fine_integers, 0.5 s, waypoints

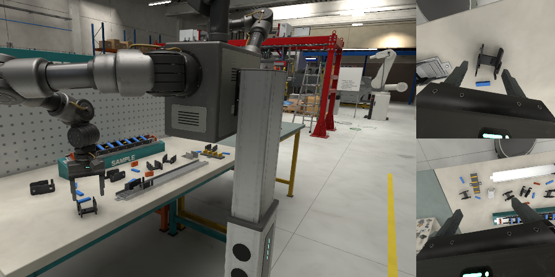R 326 -489 444, 0 0 -100, 0 100 0, 110. L 397 253 64, 0 -1 -100, 52 85 0, 76. Base. Camera -346 802 476, 45 -86 -23, -88 -47 4
32594,-48913,44437,-3,31413,8,11000,39727,25287,6372,8503,30210,-87,7592,0,0,0

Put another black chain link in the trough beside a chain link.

32614,-49000,44385,-7,31418,8,11000,39977,25968,4870,8091,30308,-62,7592,0,0,0
